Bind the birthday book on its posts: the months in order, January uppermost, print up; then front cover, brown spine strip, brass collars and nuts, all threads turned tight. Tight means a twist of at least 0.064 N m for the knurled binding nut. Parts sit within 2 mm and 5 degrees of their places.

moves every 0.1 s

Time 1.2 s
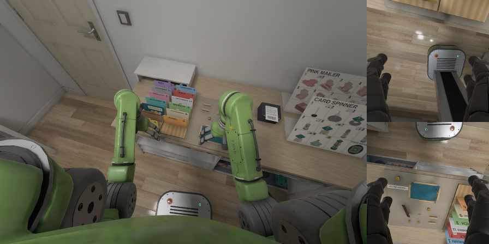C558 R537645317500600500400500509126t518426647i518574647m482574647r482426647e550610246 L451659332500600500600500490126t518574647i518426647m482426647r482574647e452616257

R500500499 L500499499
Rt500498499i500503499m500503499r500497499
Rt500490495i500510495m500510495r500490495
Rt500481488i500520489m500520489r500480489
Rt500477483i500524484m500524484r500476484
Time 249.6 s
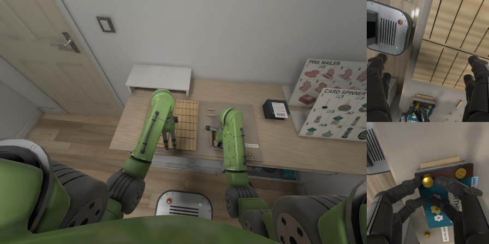C558 R549686333500600500515500599019t518483647i518518646m482510644r482489644e550640258 L482661334500600500483500599126t518574647i518425647m482426647r482574647e456617263

R499499508500440499500i500503500m500507501r500495501
R497499508500440500500t500498500i500500501m500507502r500494502
R495499507500441500500m500506502r500495502
R494500506500440500500
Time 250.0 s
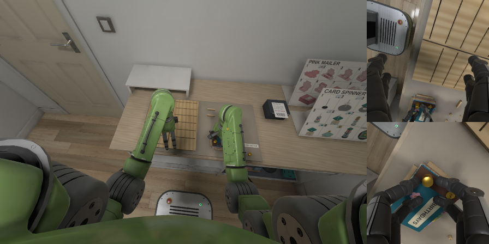C558 R548686337500600500436500577024t518480647i518520647m482517646r482483646e550639261 L482661333500600500483500599126t518574647i518425647m482426647r482574647e456617263

R492500504500440499500
R492499503500440500500m500501500r500499500
R491499500500440500500m500501500
R491499499500441500500
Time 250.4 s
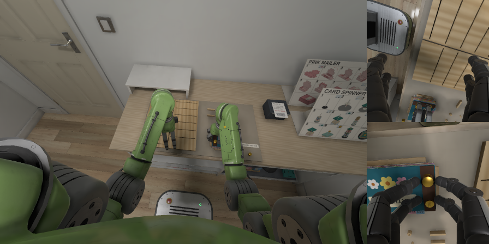C558 R545686339500600500400500504023t518480647i518520647m482519646r482481646e549637263 L482661333500600500483500599126t518574647i518425647m482426647r482574647e456617263

R491499497500441499500
R492499496500441499500
R492500493500440500500
R493500492500440500500
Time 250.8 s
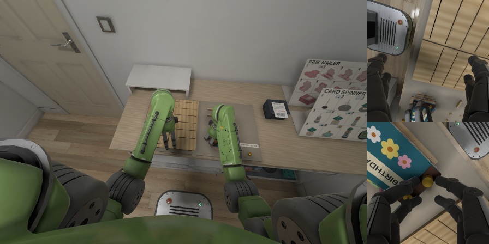C558 R541686337501600500430501428023t518480647i518520647m482519647r482481646e549636261 L482661333500600500483500599126t518574647i518425647m482426647r482574647e456617263

R496500491500440500500
R498499490500441500500
R499499490499441500500
R501500490500440499500
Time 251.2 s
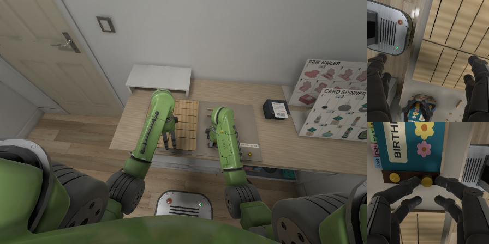C558 R540686334500600500507500400023t518480647i518520647m482519647r482481646e549634258 L482661333500600500483500599126t518574647i518425647m482426647r482574647e456617263

R503500491500440500500
R505500491500440500500
R506499492500441500500
R508499494500440499500
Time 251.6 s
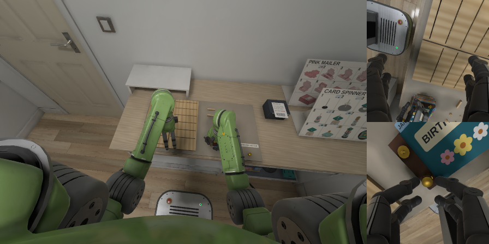C558 R542686331500600500579500439023t518480647i518520647m482519647r482481646e549632254 L482661334500600500483500599126t518574647i518425647m482426647r482574647e456617263

R508499496500440499500
R509499498500440500500
R509500499499441500500
R509500501500445500500
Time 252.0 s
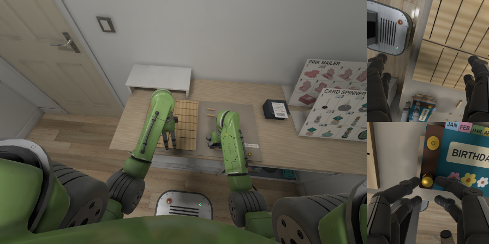C558 R545686330500600500598500518023t518480647i518520647m482519647r482481646e550630253 L482661334500600500483500599126t518574647i518425647m482426647r482574647e456617263

R505500501500463500500
hold
hold
R500499499
Rt500503500i500497500m500497500r500502500
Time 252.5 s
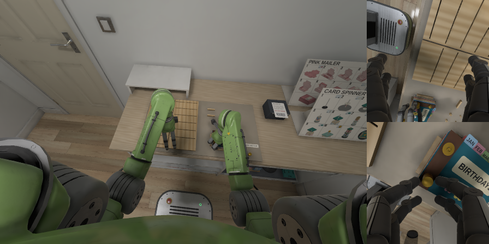C558 R547686330500600500587500549023t518480647i518520647m482519647r482481646e550629253 L482661334500600500483500599126t518574647i518425647m482426647r482574647e456617263

R500499499t500505500i500495500m500495500r500504500
R500498500t500505500i500495500
Rt500502500i500499500m500499500r500501500
R499499499500505500500t500509496i500487494m500488495r500512495
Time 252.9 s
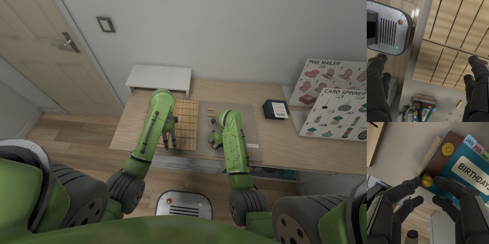C558 R547686330500600500588500548016t518484647i518516647m482515647r482484646e550628253 L482661334500600500483500599126t518574647i518425647m482426647r482574647e456617263

R496499498500524500500t500518492i500475488m500477489r500523489
R493499498501545500500t500520490i500473486m500475487r500524488
R491499499501557500500t500517492i500476488m500485492r500515493
R490499500501559500500i500477489m500486493r500513494
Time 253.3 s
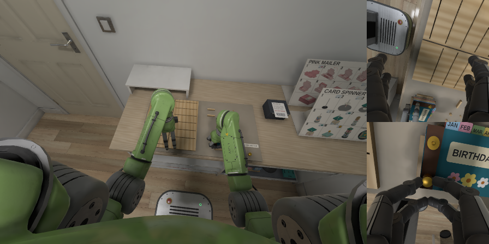C558 R544686330500600500600500498012t518486646i518514646m482505642r482494642e550630253 L482661334500600500483500599126t518574647i518425647m482426647r482574647e456617263

R491499502500559500500t500516493i500478490m500488494r500512495
R492499504500559500500t500515494i500479491m500489495r500511495
R493499506500560500500t501514494i500480491m500490495r500510495
R494499507501560500500i500481492m500490496r500509496
